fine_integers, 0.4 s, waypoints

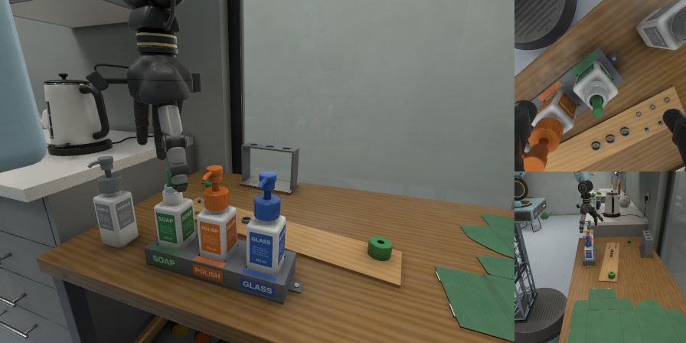R 496 114 208, 3 4 -100, 66 75 5, 139, tips 0 -82 179, 30 125 157, 0 81 180, -30 124 157. Base. Camera 130 -193 339, 89 33 -32, 35 -94 0
49555,11405,20784,10957,29267,810,13932,0,-8203,17932,3034,12513,15654,0,8059,18025,-3034,12435,15712,0,0,0

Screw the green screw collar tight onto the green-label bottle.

49631,11128,22269,10956,29267,809,15230,0,-9176,17656,3034,12553,15674,0,8779,17848,-3034,12445,15702,16,0,1
